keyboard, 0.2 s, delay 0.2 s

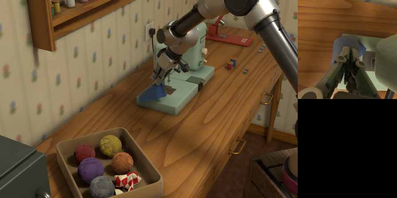R 36 770 1536, -39 86 32, 63 0 78, 3. Camera 1678, 0 49 87, 100 0 0

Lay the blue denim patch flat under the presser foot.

> d24 f5 s7 x3
